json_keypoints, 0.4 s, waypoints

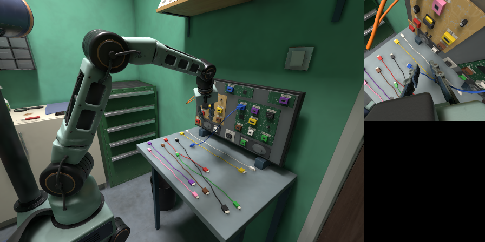R 628 -37 194, 44 23 -87, 76 -62 22, 34. Base. Camera -14 -516 488, 65 67 -37, 72 -69 2
{"arm": {"points": [575.3, -64.4, 298.3, 608.0, -20.0, 188.3, 648.9, -53.3, 200.3]}, "base": [0.0, 0.0, 0.000]}

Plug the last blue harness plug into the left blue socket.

{"arm": {"points": [587.1, -32.9, 245.1, 589.8, 2.0, 127.2, 641.8, -8.0, 137.8]}}
